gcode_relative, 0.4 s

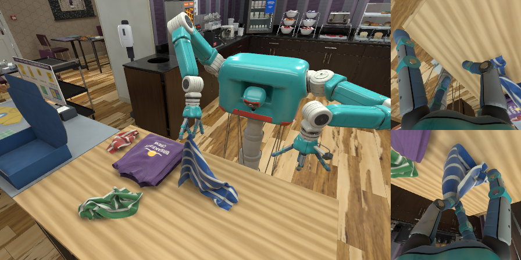R 491 -149 1081, 35 17 -92, 7 98 21, 0, tips 0 -7 125, 75 0 122, 0 5 127, -75 0 122. L 420 280 1048, -1 0 -100, 100 9 -1, 36, tips 0 25 123, 93 0 112, 0 -24 123, -95 0 110. Base. Camera 1112 250 1590, -71 -44 -55, -51 86 -2

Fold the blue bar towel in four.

T1 G91 G1 X14.2 Y-2.1 Z2.7
T2 G91 G1 X-4.6 Y-52.7 Z-26.3 A0.0 B-0.2 C14.5 S13.4
T2 M100 (thumb) 0.0 -9.3 -4.0
T2 M100 (index) -2.3 0.0 2.2
T2 M100 (middle) 0.0 12.7 -6.0
T2 M100 (ring) 2.5 0.0 1.5
